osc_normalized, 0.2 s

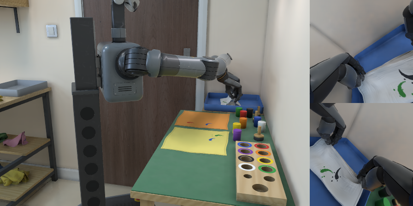R 688 64 824, 9 3 -100, 97 -22 8, 0, tips 18 49 119, 24 55 124, 6 57 125, -13 51 121. L 779 217 823, 9 2 -100, -95 31 -8, 0, tips 16 -47 119, 24 -56 124, 6 -57 124, -13 -51 121. Base. Camera -150 -1302 1220, 26 93 -26, 96 -27 -1

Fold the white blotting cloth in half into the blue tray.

[-0.017, 0.008, 0.025, 0.000, 0.000, 0.000, 1.00, 0.000, 0.000, 0.000, 0.000, 0.000, 0.000, 0.000, 0.000, 0.000, 0.000, -0.006, 0.000, -0.026, 0.014, 0.019, 0.000, 0.000, 0.000, 1.00, 0.000, 0.000, 0.000, 0.000, 0.008, 0.000, 0.000, 0.000, 0.000, 0.000, 0.000, 0.000, 0.000, 0.000, 0.000]
